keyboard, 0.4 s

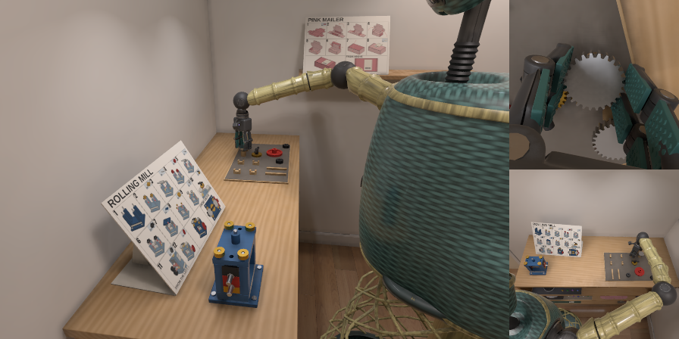R -65 555 1429, 0 100 0, -72 0 69, 49. Base. Camera 624, -1 44 90, 100 1 0

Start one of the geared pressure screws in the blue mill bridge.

> a1 r15 x10
